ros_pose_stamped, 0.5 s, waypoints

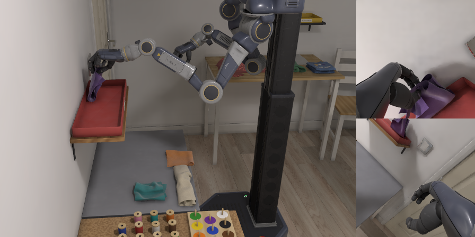R 335 -231 324, 25 6 -97, 93 25 26, 40, tips 15 19 124, 24 74 125, 6 74 125, -10 41 66, -21 39 60. L 708 165 445, 57 -4 -82, -82 6 -57, 2, tips 16 -42 121, 23 -59 124, 6 -58 124, -10 -43 56, -22 -42 51. Base. Camera 515 1616 942, -8 -89 -44, -100 9 0
right_pose: {position: {x: 0.3350, y: -0.2305, z: 0.3237}, orientation: {x: 0.603, y: 0.787, z: 0.103, w: 0.082}}
right_gripper: {position: 0.0399}
right_thumb: {thumb_x: 0.0152, thumb_y: 0.0193, thumb_z: 0.1242}
right_index: {index_x: 0.0237, index_y: 0.0742, index_z: 0.1253}
right_middle: {middle_x: 0.0063, middle_y: 0.0741, middle_z: 0.1252}
right_ring: {ring_x: -0.0095, ring_y: 0.0407, ring_z: 0.0656}
right_little: {little_x: -0.0215, little_y: 0.0390, little_z: 0.0600}
left_pose: {position: {x: 0.7085, y: 0.1652, z: 0.4446}, orientation: {x: -0.650, y: 0.699, z: -0.217, w: 0.204}}
left_gripper: {position: 0.0020}
left_thumb: {thumb_x: 0.0160, thumb_y: -0.0417, thumb_z: 0.1214}
left_index: {index_x: 0.0229, index_y: -0.0590, index_z: 0.1245}
left_middle: {middle_x: 0.0060, middle_y: -0.0583, middle_z: 0.1239}
left_ring: {ring_x: -0.0100, ring_y: -0.0425, ring_z: 0.0558}
left_little: {little_x: -0.0219, little_y: -0.0418, little_z: 0.0509}
base: {forward: 0.0000, left: 0.0000, turn_left: 0.000}

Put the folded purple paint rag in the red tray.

right_pose: {position: {x: 0.3349, y: -0.2305, z: 0.3237}, orientation: {x: 0.603, y: 0.787, z: 0.103, w: 0.082}}
right_gripper: {position: 0.0397}
right_thumb: {thumb_x: 0.0151, thumb_y: 0.0195, thumb_z: 0.1242}
right_index: {index_x: 0.0238, index_y: 0.0745, index_z: 0.1253}
right_middle: {middle_x: 0.0062, middle_y: 0.0747, middle_z: 0.1251}
right_ring: {ring_x: -0.0095, ring_y: 0.0408, ring_z: 0.0649}
right_little: {little_x: -0.0213, little_y: 0.0390, little_z: 0.0601}
left_pose: {position: {x: 0.6556, y: 0.1656, z: 0.3960}, orientation: {x: -0.631, y: 0.678, z: -0.278, w: 0.257}}
left_gripper: {position: 0.0000}
left_thumb: {thumb_x: 0.0171, thumb_y: -0.0497, thumb_z: 0.1183}
left_index: {index_x: 0.0224, index_y: -0.0538, index_z: 0.1225}
left_middle: {middle_x: 0.0063, middle_y: -0.0535, middle_z: 0.1214}
left_ring: {ring_x: -0.0101, ring_y: -0.0420, ring_z: 0.0563}
left_little: {little_x: -0.0215, little_y: -0.0418, little_z: 0.0509}
base: {forward: 0.0000, left: -0.0001, turn_left: 0.000}
